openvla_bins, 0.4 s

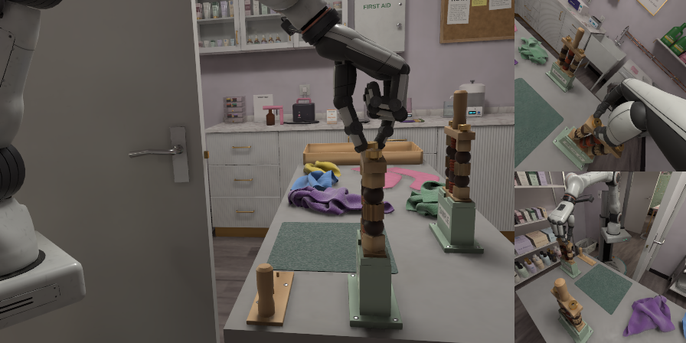R 194 -56 745, 8 98 20, 100 -8 2, 5, tips 12 47 176, 29 84 178, 10 64 99, -14 59 88, -30 58 80. Base. Camera 1187, -5 -98 -20

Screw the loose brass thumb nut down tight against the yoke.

128 128 128 128 128 128 14 127 117 130 124 139 131 128 128 128 128 128 128 128 128 128 128 128 128
